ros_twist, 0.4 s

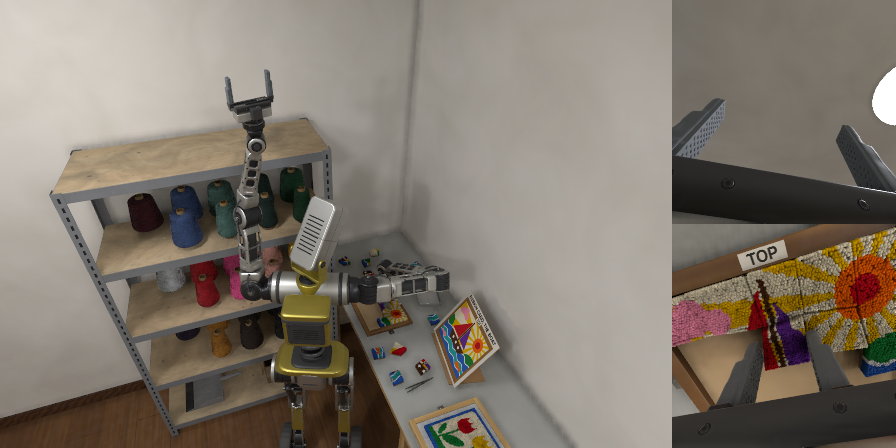R 317 -302 44, -3 -1 -100, -94 -34 3, 43. L 110 142 1155, -8 -5 100, -58 81 -1, 110. Base. Camera -1068 -205 1473, 81 7 -58, 7 -100 -3

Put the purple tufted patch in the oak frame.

right_twist: {linear: {x: 0.003, y: -0.003, z: -0.016}, angular: {x: -0.06, y: 0.17, z: 0.00}}
right_gripper: {position: 0.040}
left_twist: {linear: {x: 0.000, y: 0.000, z: 0.000}, angular: {x: 0.00, y: 0.00, z: 0.00}}
left_gripper: {position: 0.110}
cmd_vel: {linear: {x: 0.000, y: 0.000}, angular: {z: 0.000}}
